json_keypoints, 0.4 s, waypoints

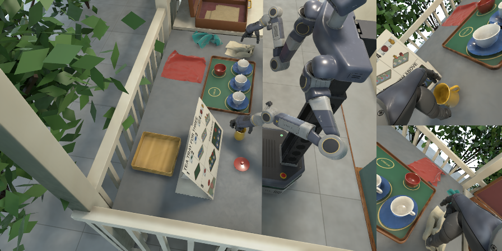R 332 -394 173, 0 0 -100, 100 0 0, 62, tips 15 -6 124, 15 99 125, 6 44 74, -10 40 66, -21 39 60. L 335 256 83, 0 0 -100, -95 30 0, 78, tips 15 -1 125, 23 -95 126, 6 -94 125, -10 -40 66, -21 -39 59. Base. Camera 486 1101 1270, 10 -56 -82, -99 -17 0
{"right": {"points": [332.2, -394.2, 292.6, 291.1, -393.5, 172.7, 372.9, -393.9, 172.5], "thumb": [15.1, -5.7, 124.3], "index": [15.0, 98.6, 125.1], "middle": [6.1, 43.6, 74.0], "ring": [-9.7, 40.1, 65.9], "little": [-21.0, 39.2, 59.7]}, "left": {"points": [335.3, 256.9, 203.0, 288.1, 271.2, 83.0, 381.9, 241.7, 82.9], "thumb": [15.1, -1.0, 124.6], "index": [23.3, -94.7, 125.9], "middle": [6.2, -93.9, 125.1], "ring": [-10.1, -40.3, 65.9], "little": [-21.2, -39.2, 59.5]}, "base": [0.0, 0.0, 0.000]}

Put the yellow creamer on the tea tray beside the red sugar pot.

{"right": {"points": [332.3, -394.2, 292.6, 291.2, -393.5, 172.7, 372.8, -393.9, 172.5], "index": [15.1, 98.0, 125.1], "middle": [6.1, 43.6, 73.2], "ring": [-9.7, 40.2, 65.0], "little": [-21.5, 39.2, 59.0]}, "left": {"points": [335.2, 257.3, 186.8, 286.8, 271.9, 66.8, 383.1, 241.7, 66.8], "thumb": [15.2, 1.3, 124.2], "index": [23.3, -95.0, 125.8], "middle": [6.2, -95.1, 125.1], "ring": [-9.8, -40.3, 66.4], "little": [-21.0, -39.4, 59.7]}}
